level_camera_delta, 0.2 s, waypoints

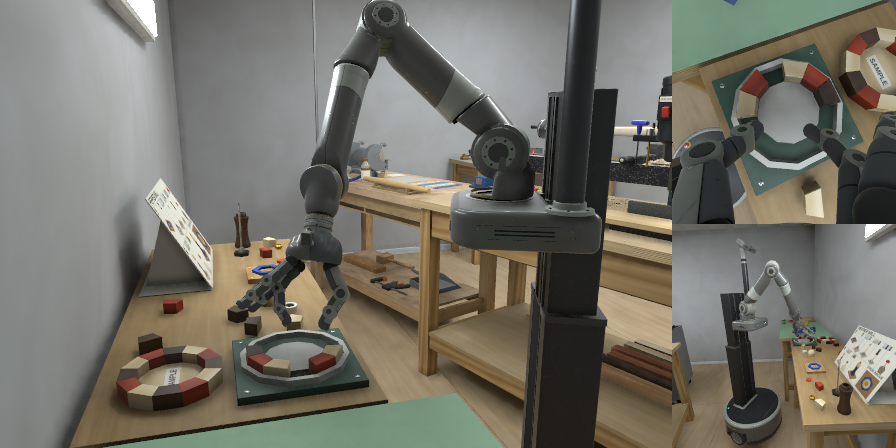R -68 401 950, -15 87 -47, -97 -4 23, 54, tips 0 -40 176, 30 122 160, 0 37 178, -30 123 158. Base. Camera 1366, 0 22 98, 100 2 0

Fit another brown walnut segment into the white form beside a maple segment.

R455497544502493500501t500499500i500502498m500500500r500501499 B500500500
